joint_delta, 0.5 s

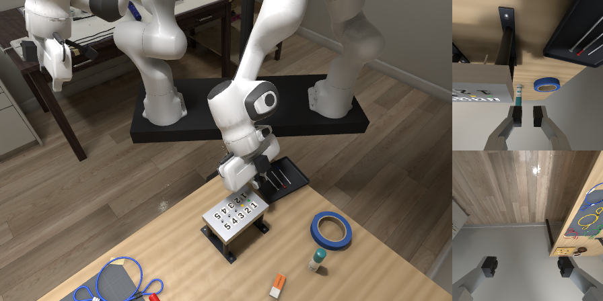R joints -20 -47 -8 155 -21 54 38, 370 -560 382, 21 -31 -93, 82 57 0, 80. L joints 84 35 -41 110 -15 44 102, 546 -40 139, 39 37 -84, -68 73 0, 14. Camera 1019 -168 799, -67 5 -74, 7 100 0

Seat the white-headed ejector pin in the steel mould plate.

R500501501500499500501500 L262344692654788446107500
